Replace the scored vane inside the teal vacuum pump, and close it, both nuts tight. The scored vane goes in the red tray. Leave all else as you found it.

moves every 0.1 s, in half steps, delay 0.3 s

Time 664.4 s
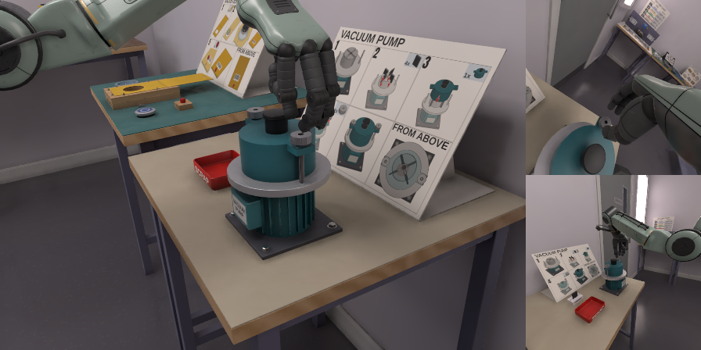C526 R511547392500600500546500411036t520529649i531584650m508584650r487548579e417518389

R499526502500498500500
R500520500
R500514500
hold
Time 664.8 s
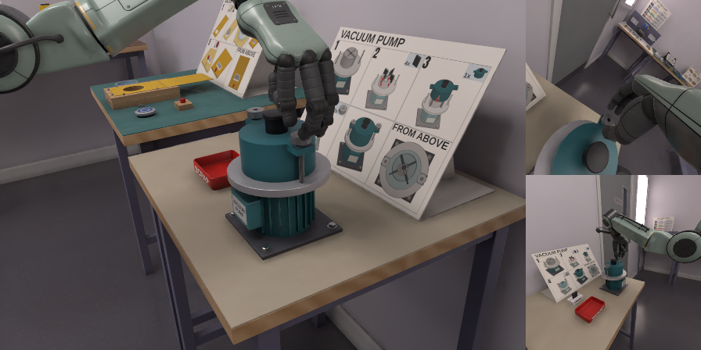C526 R510552392500600500547500412036t520529649i531584650m508584650r487548579e415520389

hold
hold
Rt500503500i500497500m500497500
Rt500505500i500495500m500495500
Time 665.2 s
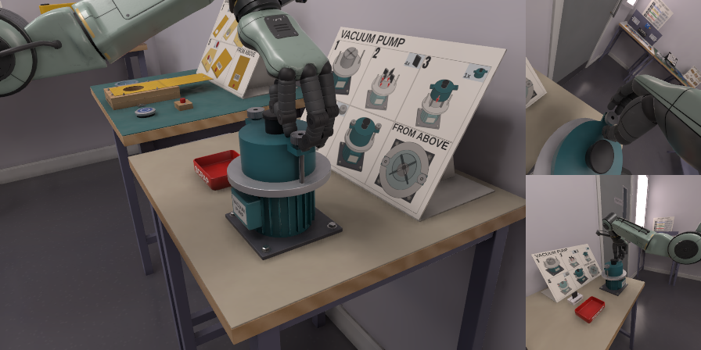C526 R510554393500600500547500412036t520529649i531584650m508584650r487548579e414520388

Ri500495500
Rt500504500i500495500m500495500
Rt500504500i500495500m500495500
Rt500504500i500495500m501500500
Rt499500500i500499500m500499500
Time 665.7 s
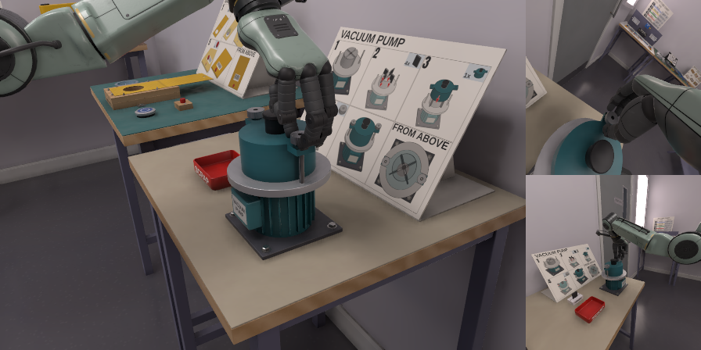C526 R510554393500600500547500412027t520533649i531579650m508580650r487548579e414520388

Rt500509498i499496499m500495498r500501499
Rt501517495i498493497m499490496r500500496
Rt502517495i498492497
R498500501500482500500t502517495i499491498m500490497r500500496
R498500501500448500500i499491498m500490497r500500497
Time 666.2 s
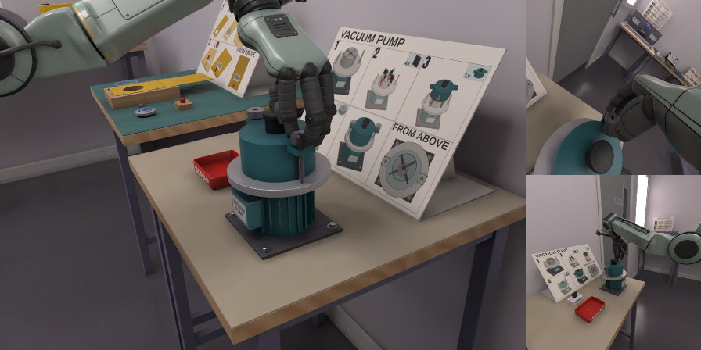C526 R510554393500600500547500412023t520535649i531577650m508578650r487549579e414520388

R499498498500426500500t501518495m500489497r500500497
R499500498500422500500t501520494i498489497m500488496r500501497
R500500500502422499500t500523492i498488496m500488495r500501497
R500500500502424499500t500525492m500488495r500501497
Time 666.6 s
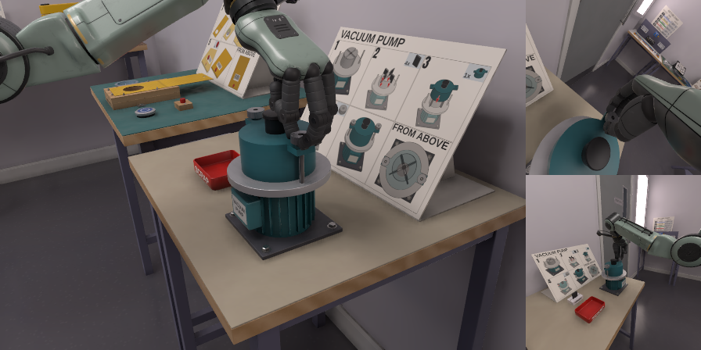C526 R510554393500600500568500427021t521537648i531576650m508577650r487548574e408525384

R500500500502426499500r500501497
R500500500502428499500r500501497
R500500500502430499500
R502500499502432499500r500502499
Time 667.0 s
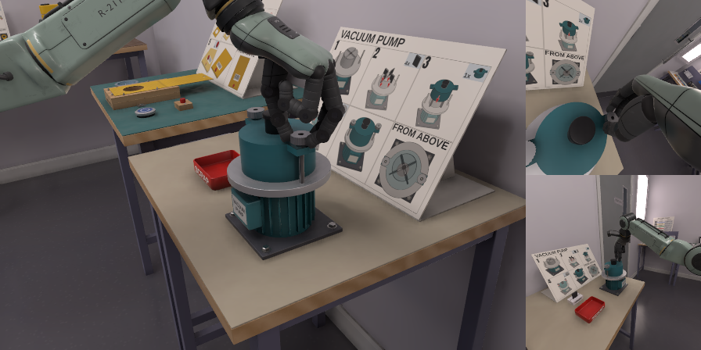C526 R510554392499600500597501478020t521536649i531574650m508577650r487550570e402530376

R502500499502454499500
hold
R502500501502498499500
hold
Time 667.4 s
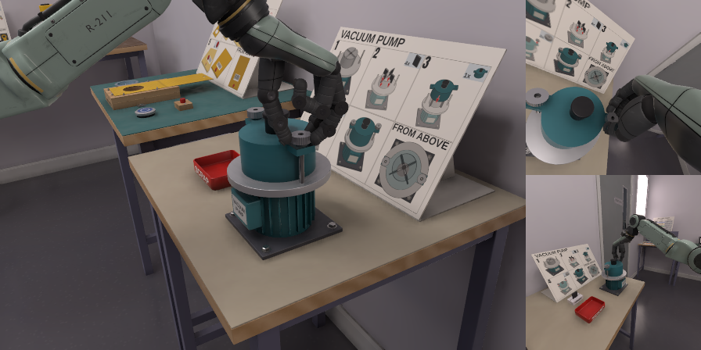C526 R510554392500600500596501529020t520536649i531574650m508576650r487551568e404529371

Rt500522493i499492498m499489496
R517498495t500509498i499496499m500495499
R534498488t500499500i500501500m501500500
R542498488m500502500
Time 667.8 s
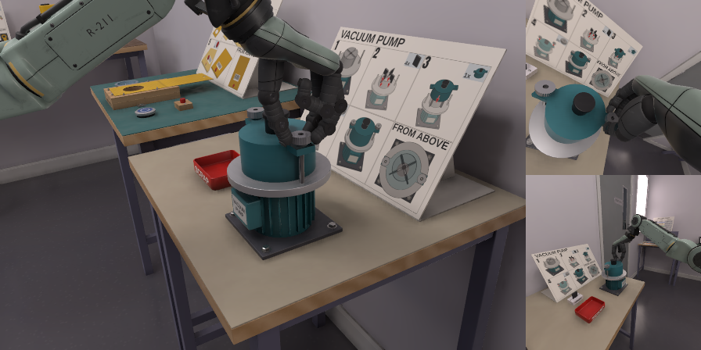C526 R510554392500600500595500532020t520536649i531574650m508577650r486552568e404529371

R541500492m500505501
R537502504t500509498i500502500m500503500
R528502519t503509498i500503500m500504500
R517500529t506507499i500504500m500504500
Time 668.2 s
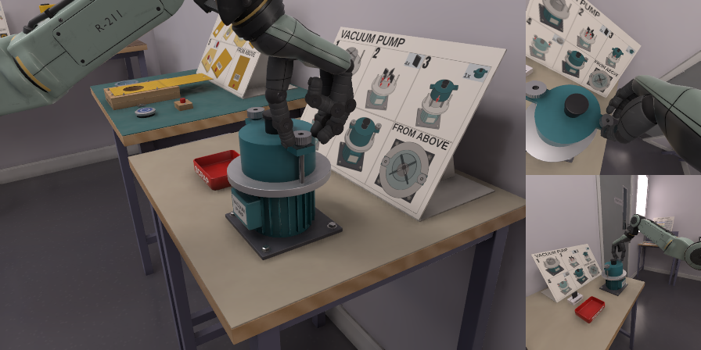C526 R515554390499600500595500532033t519523650i531574649m508576650r486552568e409526370

R505498532t508504499
R493500533t510502500i500502500
R482500530t512498501
R472502519t509493502
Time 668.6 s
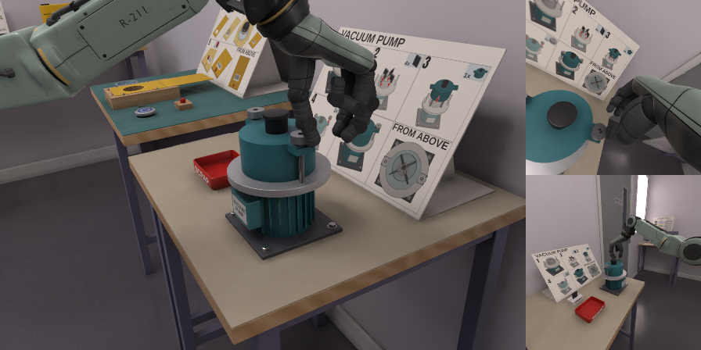C526 R521554393500600500595500533027t513533648i531578650m508581650r486552568e413524372

R469502509t505491502
R472502496t501491502
R479500483t498494501
R487502477t495499500i500501500r500498503
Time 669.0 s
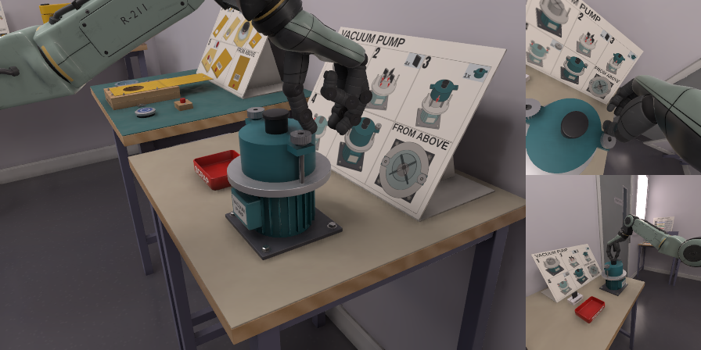C526 R517554398500600500595500532026t526535648i531579650m508581650r486552568e409526373

R495502474t493500500
R505498474t492502500r500499503
R517498474t491503499
R527500480t491506499
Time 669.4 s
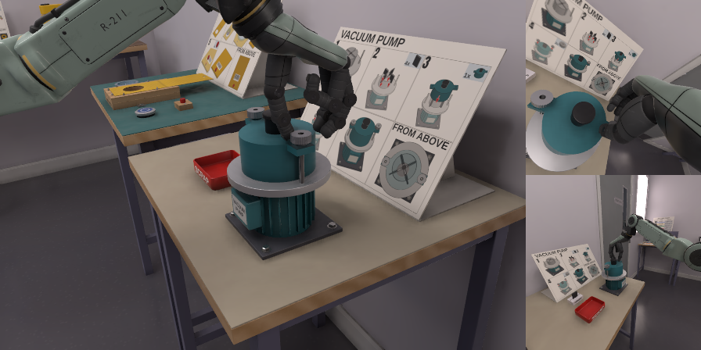C526 R513554395500600501595500532033t527528649i531580650m508581650r487551569e406528371

R533500491t493509498
R531500506t497511498
R526498517t501511498
R516498527t504510499
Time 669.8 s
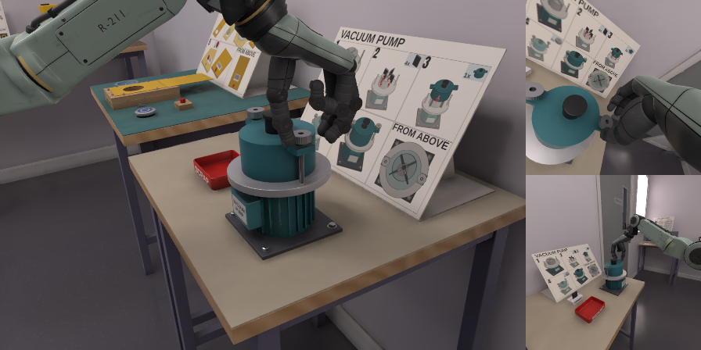C526 R515554390500600500595500532038t517523649i531580650m508581650r487551571e409526370

R507498531t507508499
R495498533t509504500
R485500527t510499501
R476502517t509495502
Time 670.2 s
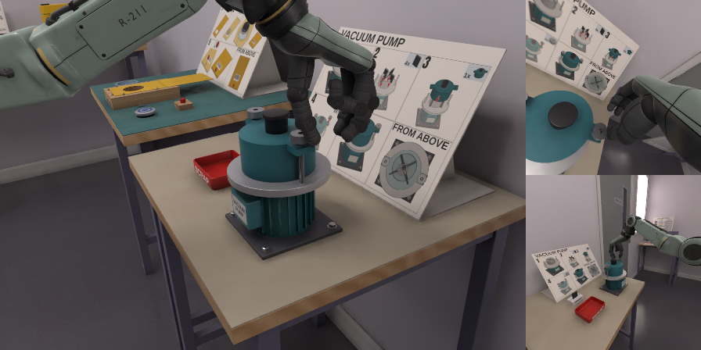C526 R520554393500600500595500532027t511535647i531580650m508581650r487551571e412524372

R471502508t507492503
R470504498t504489503
R475502486t500488502
R485500477t497490501
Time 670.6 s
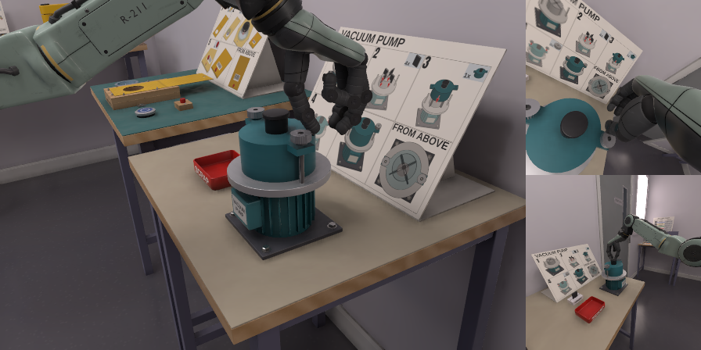C526 R517553398500600500595500532021t523541647i531580650m508581650r487551571e409526373

R494500473t495493501
R506500471t493495500
R517500472t492499500
R524500483t492503499
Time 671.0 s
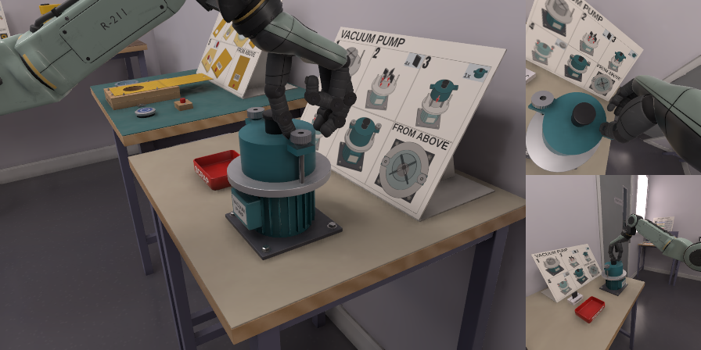C526 R512553395500600501595500532033t527529649i531580650m508581650r487551571e406528372

R529500494t494507499
R531500506t496509499
R528498517t500511499
R518498526t503512499
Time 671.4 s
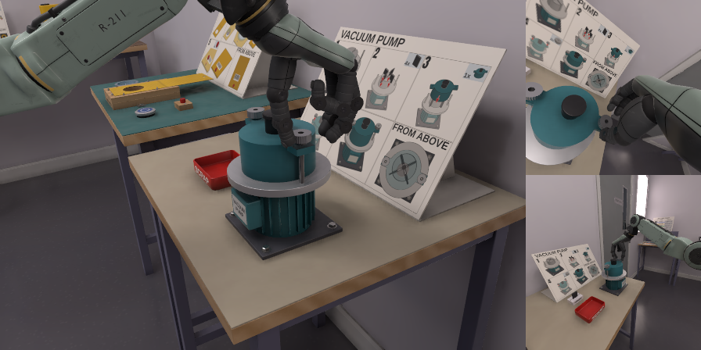C526 R515554390500600501595500532041t519521650i531580650m508581650r487551571e409526370

R507498531t507512499
R495498533t508508499
R484498532t513505500
R476500524t513498501
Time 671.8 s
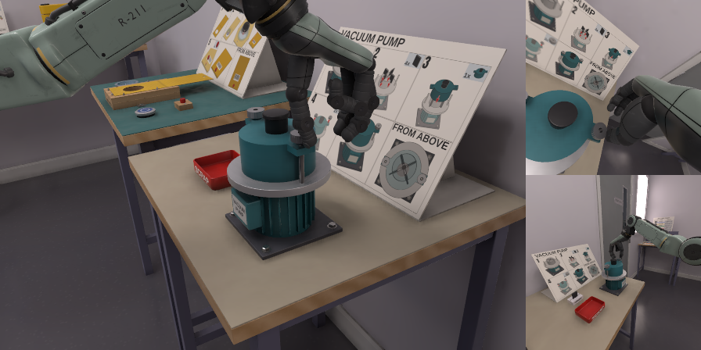C526 R520553393500600500595500532032t511530648i531580650m508581650r487551571e412524372

R470500511t509493502
R472502496t504491502
R477502484t501491502
R480500475t498493501
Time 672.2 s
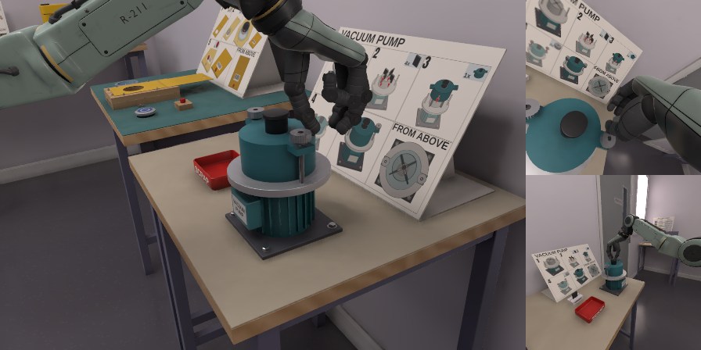C526 R517553398500600500595500532022t523540647i531580650m508581650r487551571e409526373

R479502471t496494501
R485500477t494496501
Rt495499500
Rt496502500r500499504
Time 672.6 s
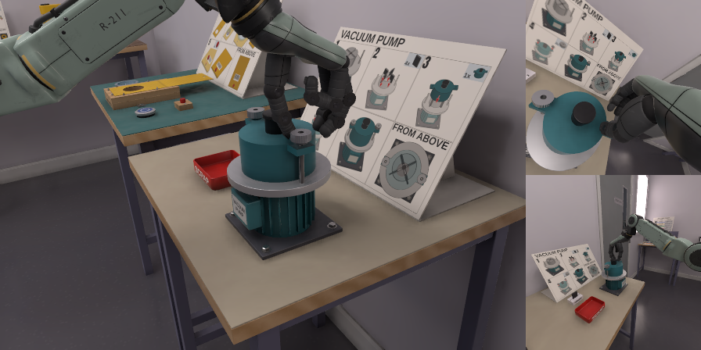C526 R512553395500600501595500532031t527530649i531580650m508581650r487551571e405529371

Ri500501500r500499506
R502500499r500499506
R513498494r500499504
R528498490r500499503
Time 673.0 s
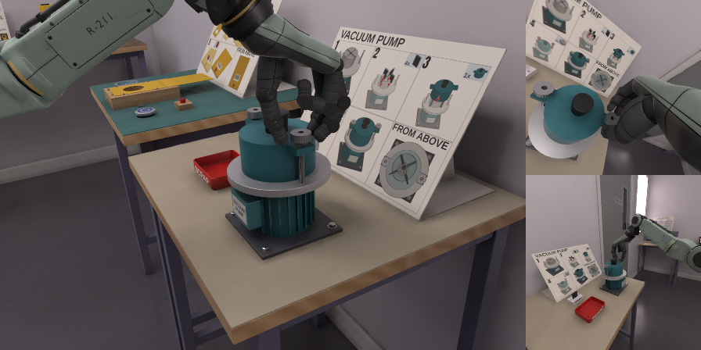C526 R510553392500600501595500532033t520529649i531580650m508581650r487550573e404529371

R535498492t499502499
R534498496t499506499
R531500506t500511498
R528498517t503513498
